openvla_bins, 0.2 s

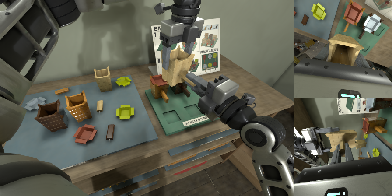R 130 -55 404, -50 -61 61, 10 66 74, 13. L 93 -117 435, -1 71 71, 87 -34 36, 71. Base. Head 26 45. Camera 1338, 0 -71 -71

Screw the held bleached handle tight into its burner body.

127 128 128 82 72 186 0 128 128 128 128 128 128 141 128 128 128 128 128
